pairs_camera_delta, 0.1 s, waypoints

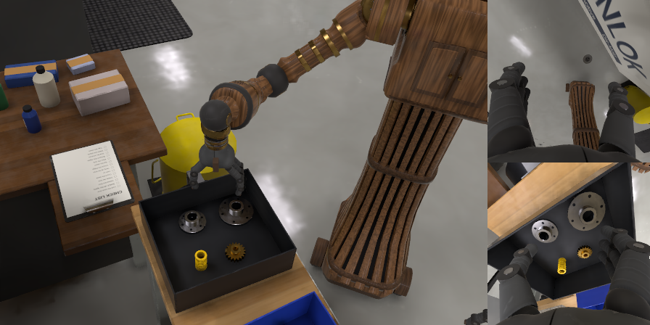R -71 60 1284, -2 74 67, 100 2 1, 100, tips 0 -61 145, 23 57 146, 0 57 146, -23 57 146. L 580 379 1043, -5 68 73, -94 -29 20, 126, tips 0 76 145, 23 -74 147, 0 -74 147, -23 -74 147. Camera 1125, 5 -68 -73

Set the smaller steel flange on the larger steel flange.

R: position x=-39 y=+34 z=+12 rotation rx=+1.0 ry=+0.7 rz=-0.6 grip=-27 thumb thumb_x=+0 thumb_y=+11 thumb_z=+0 index index_x=+0 index_y=-18 index_z=+0 middle middle_x=+0 middle_y=-18 middle_z=+0 ring ring_x=+0 ring_y=-18 ring_z=+0 | L: position x=+1 y=+0 z=+0
